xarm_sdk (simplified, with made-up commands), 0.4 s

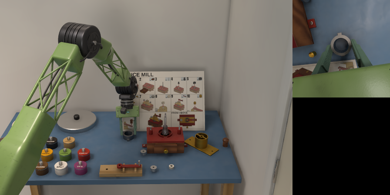R 854 106 18, -27 -25 -93, -68 73 0, 54. Base. Camera -285 -900 1002, 70 55 -46, 61 -79 -1
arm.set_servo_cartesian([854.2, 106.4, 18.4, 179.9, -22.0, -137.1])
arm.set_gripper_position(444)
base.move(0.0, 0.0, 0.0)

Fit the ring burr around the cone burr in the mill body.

arm.set_servo_cartesian([854.6, 104.0, 61.8, 180.1, -22.0, -137.2])
arm.set_gripper_position(366)
base.move(-0.1, 0.0, 0.0)
